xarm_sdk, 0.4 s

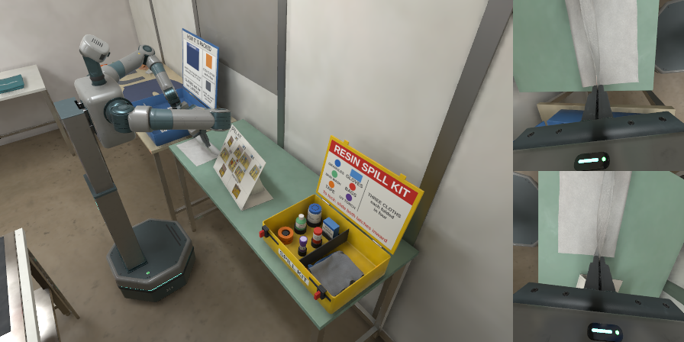R 515 -113 973, 25 5 -97, 97 1 25, 2. L 512 152 972, 25 -6 -97, -97 -1 -25, 2. Base. Camera -177 -1665 2094, 43 65 -63, 81 -58 -4
right.set_servo_cartesian([515.4, -112.7, 972.5, 165.3, -2.6, 91.3])
right.set_gripper_position(13)
left.set_servo_cartesian([512.2, 152.0, 972.1, -165.8, -3.3, -90.2])
left.set_gripper_position(13)
base.move(0.0, 0.0, 0.0)

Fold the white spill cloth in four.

right.set_servo_cartesian([487.5, -112.6, 945.4, 162.0, -2.2, 91.4])
right.set_gripper_position(0)
left.set_servo_cartesian([484.3, 152.4, 945.0, -161.9, -3.6, -90.5])
left.set_gripper_position(1)
base.move(0.0, 0.1, 0.0)
